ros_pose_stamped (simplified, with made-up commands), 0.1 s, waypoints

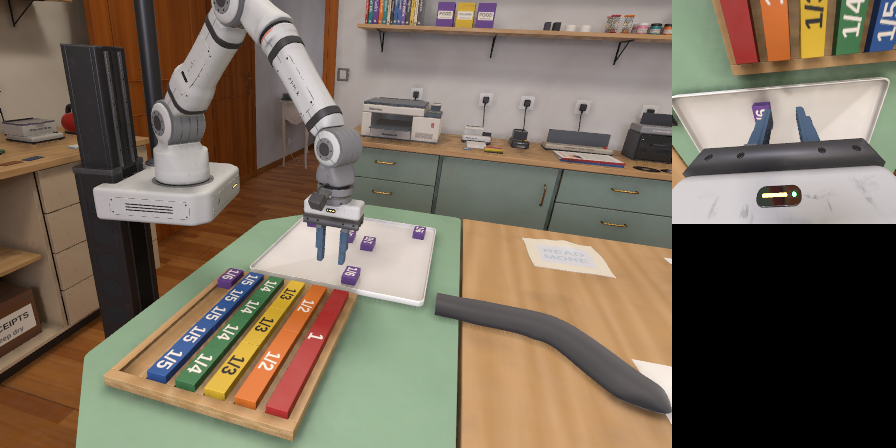R 509 -347 921, -1 0 -100, -98 22 1, 34. Base. Camera 547 -1098 1295, -4 93 -37, 100 6 6
pose: {position: {x: 0.5089, y: -0.3465, z: 0.9215}, orientation: {x: 0.626, y: -0.780, z: -0.004, w: 0.001}}
gripper: {position: 0.0337}
base: {forward: 0.0000, left: 0.0000, turn_left: 0.000}

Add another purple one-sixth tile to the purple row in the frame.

pose: {position: {x: 0.5504, y: -0.3336, z: 0.9108}, orientation: {x: 0.627, y: -0.779, z: -0.003, w: -0.001}}
base: {forward: 0.0000, left: 0.0001, turn_left: 0.001}
